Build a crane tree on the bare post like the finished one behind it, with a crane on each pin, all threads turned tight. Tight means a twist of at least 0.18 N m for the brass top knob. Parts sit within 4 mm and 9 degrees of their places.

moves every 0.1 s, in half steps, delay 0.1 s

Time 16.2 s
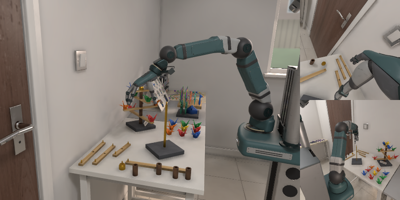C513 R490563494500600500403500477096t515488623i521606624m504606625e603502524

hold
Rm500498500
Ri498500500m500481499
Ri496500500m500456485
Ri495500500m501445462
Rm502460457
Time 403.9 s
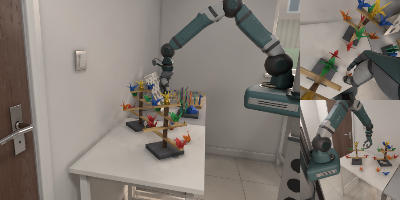C513 R518565540520579442479562576009t514529624i516564626m506544574e588457530

R396474472501466504500t500501500
R412516437501460504500
R438554412501462504500
R463578401500464502500
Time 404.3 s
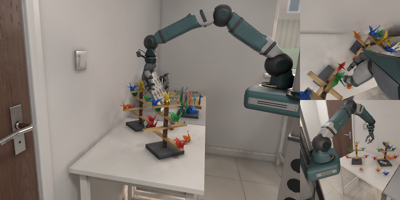C513 R498558536531579447462561569008t515531624i515564626m506544574e577468529

R476586398500466502500
R483588402499470504500
R490586408501472504500t500501501
R497574423500478502500
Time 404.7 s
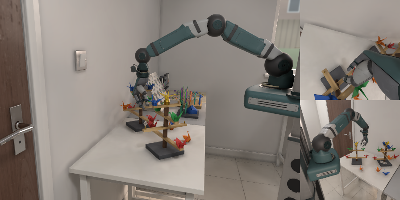C513 R492575516543579456446561558008t515531624i515564626m506544574e569480519

R501562443500484502500
R506548464500490502500
R511538480
R510528490
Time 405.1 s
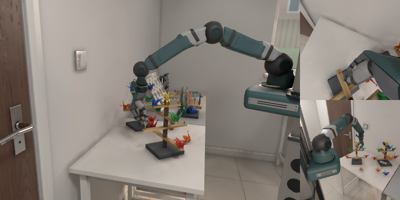C513 R492588504547580462438560550007t515532625i515564626m506544574e565487513

R510522492500498500500
R509512490
R507504489
R507500489500498502500
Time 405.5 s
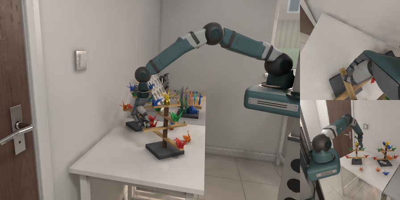C513 R494594501548580463437560549007t515532625i515564626m506544574e565488512

R507500489
R504500493500498500500
Ri500499500
Ri500498500
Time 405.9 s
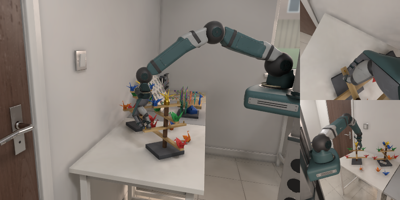C513 R495594499548580464436560548007t515532625i515564626m506544574e566487511

hold
R502500498i500497499
hold
hold
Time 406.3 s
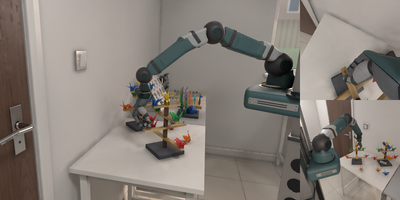C513 R495594499548580464436560548007t515532625i515563626m506544574e566487511

hold
R500498500i500497499
hold
R497500505500502500500
R495500513
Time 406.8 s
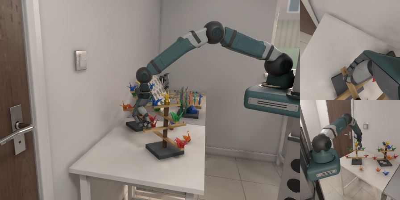C513 R495594499548580464436560548006t515532625i515562625m506544574e566487511

R494498515500502500500i500498500
R493494513500502500500i500501501
R491482512500502500500i500503501
R487470513500504500500
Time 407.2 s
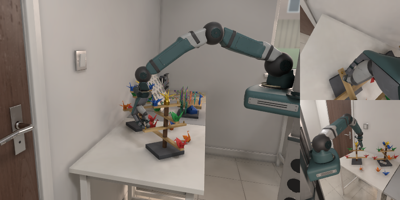C513 R494593501547580463437560549006t515532625i516561625m506544574e565488512

R489472512
R495486505
hold
hold
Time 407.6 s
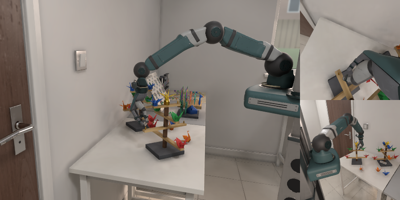C513 R492589503547580462438560550007t515532625i516563626m506544574e566487513

R502486509
R503468521500498502500
R507446543501496504500
R511430562501494506500
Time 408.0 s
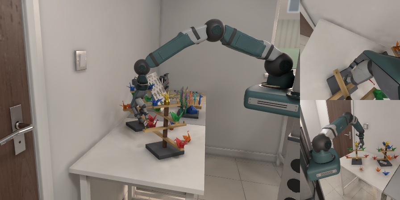C513 R492584506546580463437560550007t515532625i516563626m506544574e567484514

R515420577500492508500
R523422587502492509500
R536432594502490509500
R550448596504486509500
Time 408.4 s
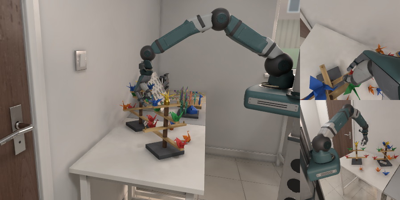C513 R496569523543584466431555547007t515532625i516563626m506544574e574472521

R571480586506484512500
R586514571508484512500
R595546550508482510500
R595568534506482508500
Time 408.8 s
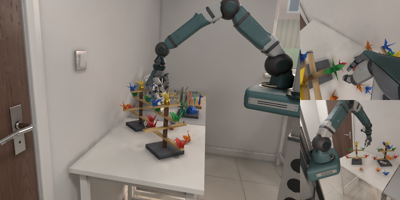C513 R511567540539588474421546541007t515532625i516563626m506544574e586459528

R594580519507484506500
R591584513507486506500
R588588508507486506500
R584590503507486506500
